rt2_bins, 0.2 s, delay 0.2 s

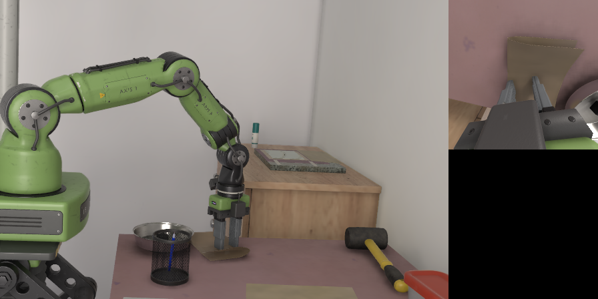R 469 190 13, 0 0 -100, -86 -51 0, 35. Camera 247 -1250 493, 14 98 -17, 99 -13 7

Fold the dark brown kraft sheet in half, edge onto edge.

0 119 128 128 127 128 124 159
